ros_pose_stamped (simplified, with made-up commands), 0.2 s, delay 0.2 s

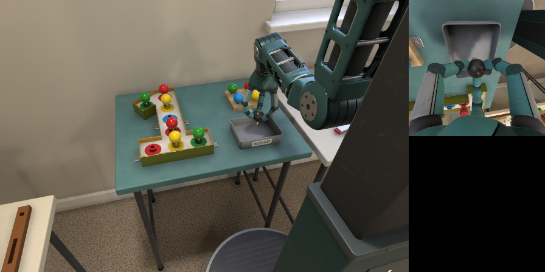R 361 -15 96, -15 9 -98, -85 50 17, 32, tips 0 -25 152, 21 12 152, -20 12 152. Base. Camera -258 323 637, 71 -18 -68, -25 -97 -1
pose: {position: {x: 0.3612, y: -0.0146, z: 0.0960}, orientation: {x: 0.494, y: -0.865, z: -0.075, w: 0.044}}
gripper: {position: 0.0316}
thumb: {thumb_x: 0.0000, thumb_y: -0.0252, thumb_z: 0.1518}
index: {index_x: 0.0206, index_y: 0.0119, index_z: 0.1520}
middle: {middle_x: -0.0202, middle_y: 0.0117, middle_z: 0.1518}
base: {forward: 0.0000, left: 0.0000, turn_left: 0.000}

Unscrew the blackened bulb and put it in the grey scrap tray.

pose: {position: {x: 0.3610, y: -0.0146, z: 0.0586}, orientation: {x: 0.494, y: -0.865, z: -0.075, w: 0.043}}
gripper: {position: 0.0172}
thumb: {thumb_x: 0.0000, thumb_y: -0.0034, thumb_z: 0.1419}
index: {index_x: -0.0033, index_y: -0.0061, index_z: 0.1361}
middle: {middle_x: 0.0038, middle_y: -0.0043, middle_z: 0.1368}
